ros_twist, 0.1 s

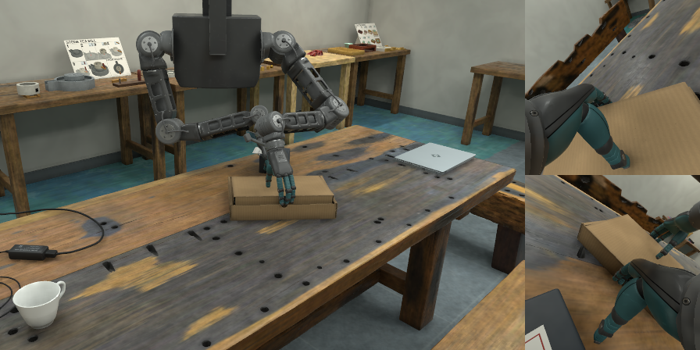R 264 193 34, -7 -2 -100, 97 24 -7, 96, tips 15 -10 124, 21 104 125, 4 105 125, -12 105 122. L 530 171 76, -9 -4 -100, -94 -32 10, 96, tips 14 10 122, 21 -104 125, 5 -104 125, -13 -105 121. Base. Camera 1930 -52 711, -92 12 -38, 12 99 3

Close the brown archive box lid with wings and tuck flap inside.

right_twist: {linear: {x: 0.000, y: 0.000, z: 0.000}, angular: {x: 0.00, y: 0.00, z: 0.00}}
right_gripper: {position: 0.096}
right_thumb: {thumb_x: 0.000, thumb_y: 0.000, thumb_z: 0.000}
right_index: {index_x: 0.000, index_y: 0.000, index_z: 0.000}
right_middle: {middle_x: 0.000, middle_y: 0.000, middle_z: 0.000}
right_ring: {ring_x: 0.000, ring_y: 0.000, ring_z: 0.000}
left_twist: {linear: {x: 0.023, y: 0.002, z: -0.009}, angular: {x: 0.05, y: -0.09, z: 0.00}}
left_gripper: {position: 0.085}
left_thumb: {thumb_x: 0.000, thumb_y: 0.000, thumb_z: 0.000}
left_index: {index_x: 0.000, index_y: 0.000, index_z: 0.000}
left_middle: {middle_x: 0.000, middle_y: 0.000, middle_z: 0.000}
left_ring: {ring_x: 0.000, ring_y: 0.000, ring_z: 0.000}
cmd_vel: {linear: {x: 0.000, y: 0.000}, angular: {z: 0.00}}
